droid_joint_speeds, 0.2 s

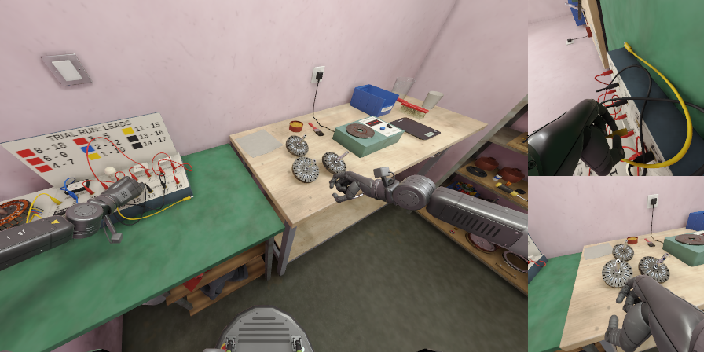R joints 60 74 -78 111 81 -23 51, 460 -229 990, 2 67 -74, 100 -3 0, 12, tips 17 28 106, 18 66 108, 6 43 74, -10 40 66, -22 39 60. L joints 52 81 -83 99 -31 -24 45, 513 510 954, 66 62 -42, -68 73 0, 1, tips 17 -35 107, 18 -56 109, 7 -45 64, -10 -43 56, -22 -42 51. Torso joints 365. Base. Head 0 45. Camera 74 0 1459, 70 0 -71, 0 -100 0

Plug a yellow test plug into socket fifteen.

[0.00, 0.00, 0.00, 0.00, 0.00, 0.00, 0.00, 0.88, 0.000, 0.000, 0.000, 0.000, 0.000, 0.000, 0.000, 0.000, 0.000, 0.000, 0.000, 0.000, 0.000, 0.000, 0.000, -0.26, -0.04, 0.21, -0.12, -0.59, 0.13, 0.95, 1.00, 0.000, 0.000, 0.000, 0.000, 0.000, 0.000, 0.000, 0.000, 0.000, 0.000, 0.000, 0.000, 0.000, 0.000, 0.000, 0.000, 0.000, 0.000, 0.00, 0.00, 0.00]
